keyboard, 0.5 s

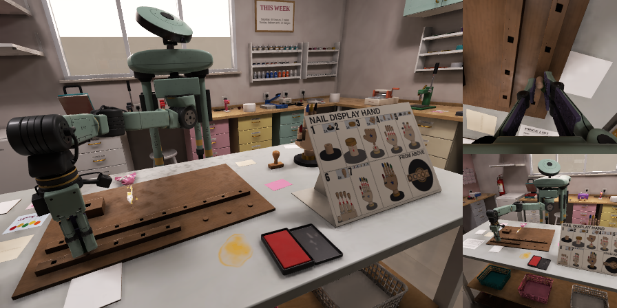R -344 324 381, -2 100 3, 62 3 -78, 15. Base. Camera 378, -2 34 94, 100 6 0

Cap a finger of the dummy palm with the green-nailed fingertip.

> d19 r36 w13 x15
